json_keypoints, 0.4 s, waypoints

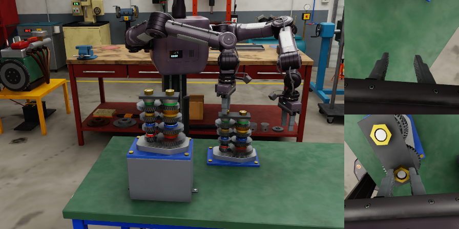R 492 109 226, 0 0 -100, 80 -60 0, 26. L 526 378 141, 0 -1 -100, -100 -1 0, 46. Base. Camera 1747 -345 719, -92 16 -36, 18 98 -2
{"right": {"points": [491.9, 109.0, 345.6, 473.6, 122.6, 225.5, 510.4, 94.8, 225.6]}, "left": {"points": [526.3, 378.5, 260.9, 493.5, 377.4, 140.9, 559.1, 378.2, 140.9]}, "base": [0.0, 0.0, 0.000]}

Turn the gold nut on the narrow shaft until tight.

{"right": {"points": [492.0, 108.4, 345.8, 492.2, 117.9, 225.8, 491.7, 97.9, 225.9]}, "left": {"points": [526.2, 378.3, 261.0, 493.3, 377.2, 141.0, 559.0, 378.1, 141.0]}, "base": [0.0, 0.1, 0.000]}
